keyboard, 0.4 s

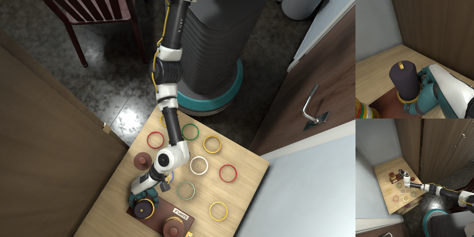R -111 1050 -57, 5 72 -70, -100 0 -7, 44, tips 15 6 124, 15 86 125, 6 44 67, -10 42 59, -22 41 53. Base. Camera 1080, 1 97 25, 100 -1 0

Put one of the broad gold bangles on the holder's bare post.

> f1 z4 thumb 0 -9 0 index 0 10 0
